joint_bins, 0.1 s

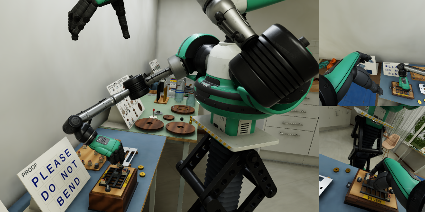R joints 60 22 -75 60 105 -108 -103, 375 -115 123, -33 -13 -93, -81 55 21, 3, tips 15 34 124, 16 59 126, 7 45 63, -11 42 56, -22 42 51. L joints 103 43 -56 105 83 -95 68, 453 83 596, 0 -35 -94, -100 0 0, 96, tips 15 12 123, 21 -106 124, 4 -106 125, -13 -107 122, -28 -104 102. Torso joints 347. Base. Camera 524 677 611, -34 -89 -31, -94 34 6

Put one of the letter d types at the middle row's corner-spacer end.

127 127 128 125 127 128 126 0 128 128 128 128 128 128 128 128 128 128 128 128 128 128 128 128 128 128 128 128 128 128 255 128 128 128 128 128 128 128 128 128 128 128 128 128 128 128 128 128 128 128
